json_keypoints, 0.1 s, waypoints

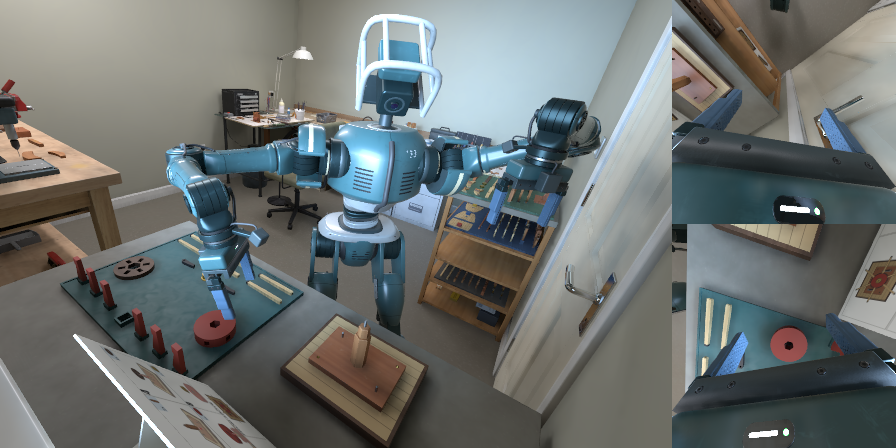R 431 -356 141, 4 24 -97, 98 -19 0, 110. L 399 219 320, 0 0 -100, 0 100 0, 110. Base. Camera 943 -261 575, -88 15 -46, 11 99 10
{"right": {"points": [425.5, -384.7, 257.0, 367.1, -344.3, 140.5, 494.8, -368.6, 140.5]}, "left": {"points": [398.7, 219.6, 439.7, 398.6, 284.4, 319.6, 398.7, 154.4, 319.8]}, "base": [0.0, 0.0, 0.000]}

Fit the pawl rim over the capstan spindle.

{"right": {"points": [402.9, -419.3, 249.6, 344.6, -375.4, 134.3, 472.3, -399.7, 133.8]}, "left": {"points": [398.9, 219.1, 439.9, 398.9, 284.1, 319.9, 399.0, 154.1, 319.9]}, "base": [-0.3, 0.1, 0.000]}
